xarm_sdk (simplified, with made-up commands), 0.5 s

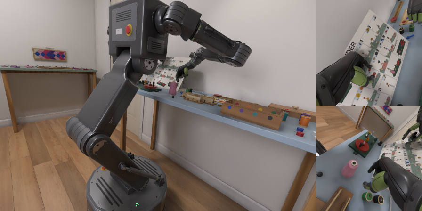R 377 -54 894, -7 2 -100, -8 100 3, 19, tips 15 23 125, 15 71 126, 7 44 74, -10 40 66, -21 39 60. L 484 263 995, 1 0 -100, -77 64 -1, 13, tips 15 -27 124, 15 -67 125, 6 -44 74, -10 -41 66, -21 -40 60. Base. Camera -481 -636 1005, 71 64 -28, 69 -72 9
right.set_servo_cartesian([376.7, -54.4, 894.3, 178.5, -3.9, -175.3])
right.set_gripper_position(168)
right.move_thumb(14.9, 23.3, 124.8)
right.move_index(15.0, 70.8, 125.5)
right.move_middle(6.7, 43.6, 73.8)
right.move_ring(-9.9, 40.0, 65.7)
right.move_little(-21.2, 38.6, 59.8)
left.set_servo_cartesian([484.0, 262.8, 994.9, -179.7, 0.3, -129.8])
left.set_gripper_position(113)
left.move_thumb(14.9, -27.5, 123.8)
left.move_index(15.2, -66.8, 125.4)
left.move_middle(6.1, -43.6, 73.8)
left.move_ring(-9.6, -40.6, 66.3)
left.move_little(-20.9, -39.5, 59.8)
base.move(0.0, 0.0, 0.0)

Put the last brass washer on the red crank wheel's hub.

right.set_servo_cartesian([429.2, -163.5, 890.4, 178.4, -4.0, -203.2])
right.set_gripper_position(163)
right.move_thumb(14.8, 23.4, 124.8)
right.move_index(14.9, 70.2, 125.5)
right.move_middle(6.7, 43.7, 74.0)
right.move_ring(-10.0, 40.0, 65.3)
right.move_little(-20.5, 38.7, 59.3)
left.set_servo_cartesian([483.9, 262.1, 994.8, -179.8, 0.3, -129.8])
left.set_gripper_position(111)
left.move_index(15.3, -66.7, 125.4)
left.move_middle(6.0, -43.9, 73.9)
left.move_ring(-9.6, -40.7, 65.9)
left.move_little(-21.3, -39.3, 59.2)
base.move(0.0, 0.1, 0.0)
